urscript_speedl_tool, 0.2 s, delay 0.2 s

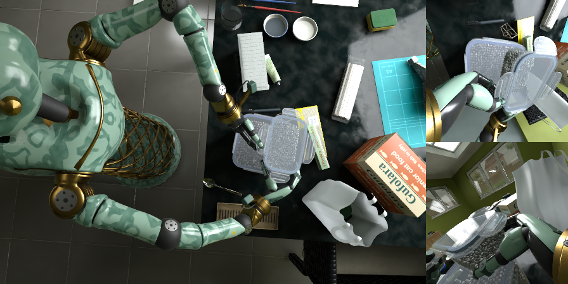R 187 913 36, 11 26 96, 99 0 -12, 77, tips 14 -15 101, 18 75 106, 3 75 106. L 119 864 86, 66 3 -75, 4 -100 -1, 0, tips 13 -36 103, 18 -49 104, 3 -47 105. Camera 1083, -1 99 11, 100 1 0

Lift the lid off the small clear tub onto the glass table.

speedl(in_tool([-0.007, 0.003, 0.003, 0.00, 0.00, 0.00]), a=5) # right
rq_move(57) # right
set_thumb([0.000, 0.000, 0.000]) # right
set_index([0.000, 0.000, 0.000]) # right
set_middle([0.000, 0.000, 0.000]) # right
speedl(in_tool([0.000, 0.018, 0.000, 0.00, 0.00, 0.00]), a=5) # left
rq_move(255) # left
set_thumb([0.001, -0.005, -0.005]) # left
set_index([-0.001, 0.005, -0.002]) # left
set_middle([-0.001, 0.005, 0.000]) # left
